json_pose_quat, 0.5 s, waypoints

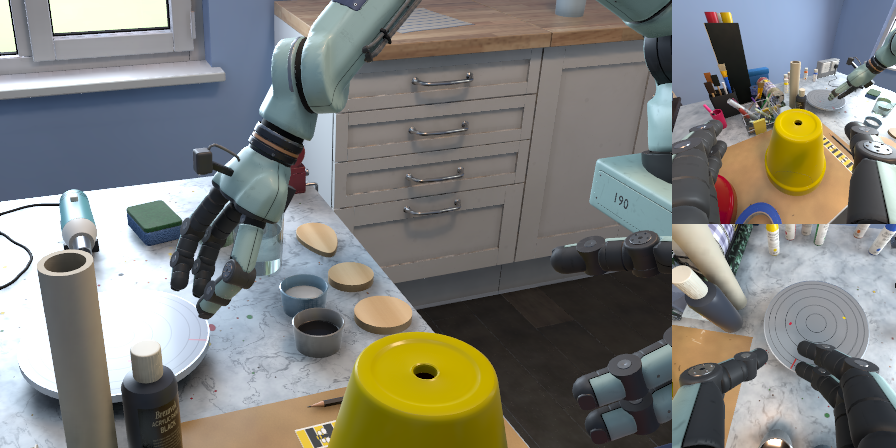R 830 -121 871, 52 8 -85, 10 -99 -3, 37, tips 0 -33 176, 15 27 178, -15 27 178. L 614 288 1035, 80 -44 -41, -46 -89 5, 152, tips 0 92 177, 15 -91 178, -15 -91 178. Camera 973 693 1366, -32 -84 -45, -94 35 2
{"right": {"position": [0.830, -0.121, 0.871], "rotation": [0.031, -0.961, -0.046, -0.270], "gripper": 0.037, "thumb": [0.000, -0.033, 0.176], "index": [0.015, 0.027, 0.178], "middle": [-0.015, 0.027, 0.178]}, "left": {"position": [0.614, 0.288, 1.035], "rotation": [0.150, 0.818, -0.187, 0.523], "gripper": 0.152, "thumb": [0.000, 0.092, 0.177], "index": [0.015, -0.091, 0.178], "middle": [-0.015, -0.091, 0.178]}}

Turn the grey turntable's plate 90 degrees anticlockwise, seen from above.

{"right": {"position": [0.856, -0.110, 0.846], "rotation": [0.004, -0.969, -0.024, -0.245], "gripper": 0.030, "thumb": [0.000, -0.027, 0.175], "index": [0.015, 0.024, 0.178], "middle": [-0.015, 0.024, 0.178]}, "left": {"position": [0.613, 0.288, 1.035], "rotation": [0.151, 0.817, -0.187, 0.524]}}
